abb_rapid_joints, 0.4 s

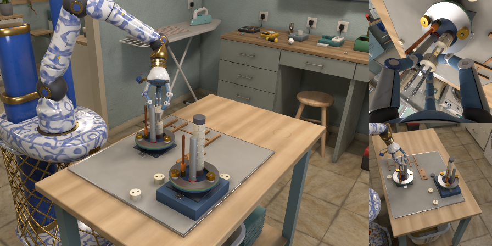R joints -27 18 26 109 -44 72 5, 423 197 999, 35 -45 -82, 44 85 -28, 34, tips 0 -26 147, 20 11 145, -23 11 147. Torso joints 487. Base. Camera 1228 -717 1538, -53 72 -45, 80 60 1
MoveAbsJ [-26.6,17.8,25.7,108.5,-43.7,72.1,4.9], vmax, fine, tool0;
g_MoveTo 33.6;
Set_thumb [0.0,-26.4,147.4];
Set_index [19.8,11.2,145.3];
Set_middle [-22.8,10.8,147.1];
Set_torso [487.2];
Set_base [0.0,0.0,0.0];

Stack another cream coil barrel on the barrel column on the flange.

MoveAbsJ [-26.4,21.1,24.9,111.5,-45.0,66.2,8.4], vmax, fine, tool0;
g_MoveTo 18.2;
Set_thumb [0.0,-19.7,145.3];
Set_index [17.6,10.5,145.4];
Set_middle [-16.3,9.1,145.0];
